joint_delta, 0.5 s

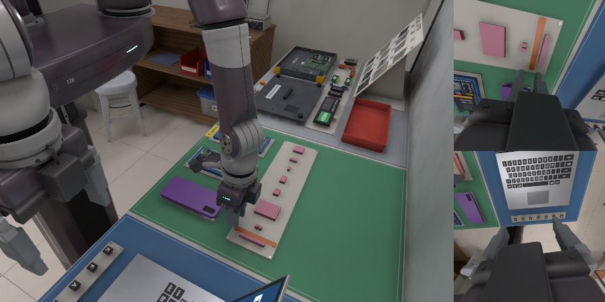R joints 22 15 23 130 0 12 -22, 299 -287 1065, 0 0 -100, 0 -100 0, 94. L joints -30 75 8 80 -1 17 25, 432 -27 842, 0 1 -100, -11 -99 -1, 23. Torso joints 866. Base. Camera 550 -417 1362, -27 73 -63, 93 37 2

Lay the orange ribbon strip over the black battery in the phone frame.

R500500500500501500499500 L498507500492507498495500 B500500500
